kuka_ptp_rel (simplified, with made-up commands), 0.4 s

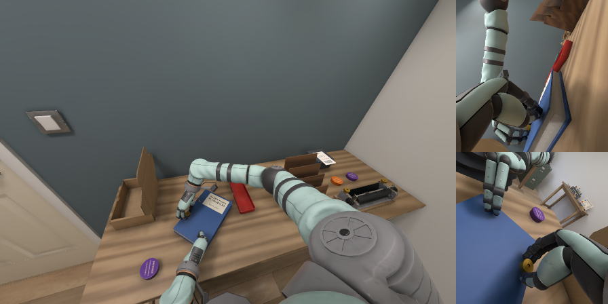R joints 52 42 -56 76 124 -82 -55, 468 -145 44, 0 0 -100, -29 96 0, 20, tips 8 22 104, 21 53 105, 6 56 106. L joints 16 8 -64 97 -36 -35 47, 353 -143 40, 63 -29 -72, -33 73 -59, 0, tips 10 -39 103, 18 -41 105, 3 -42 106. Torso joints 282. Base. Camera 108 -53 644, 62 -49 -61, -59 -81 5

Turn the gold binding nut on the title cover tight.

R: PTP_REL {A1 3.97, A2 -4.52, A3 -1.51, A4 -8.52, A5 7.16, A6 -13.88, A7 -10.59}
R: GRIP(29.2)
R: SET_thumb({thumb_x 2.9, thumb_y -1.4, thumb_z 0.1})
R: SET_index({index_x -0.5, index_y 3.8, index_z -0.4})
R: SET_middle({middle_x 0.0, middle_y 2.1, middle_z -0.5})
L: PTP_REL {A1 -0.06, A2 -0.05, A3 -0.05, A4 0.04, A5 -0.06, A6 -0.08, A7 -0.03}
